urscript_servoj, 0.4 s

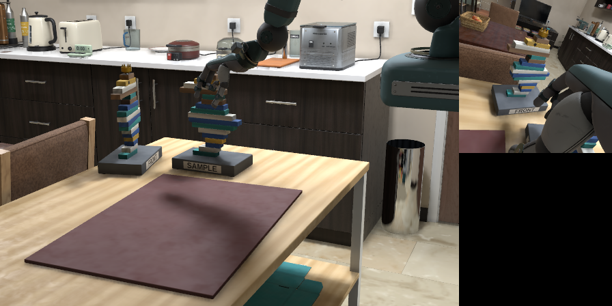R joints 1 37 123 -33 30, 621 16 235, 32 29 -90, 89 -42 18, 41, tips 15 8 124, 15 85 126, 6 44 75. Torso joints 787. Base. Camera -121 1377 526, 43 -86 -27, -90 -44 -1
servoj([0.0253, 0.6515, 2.1501, -0.5724, 0.5224])
rq_move(146)
set_thumb([0.015, 0.008, 0.124])
set_index([0.015, 0.085, 0.126])
set_middle([0.006, 0.044, 0.075])
set_torso([0.787])
set_base([0.000, 0.000, 0.0000])

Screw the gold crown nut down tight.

halt
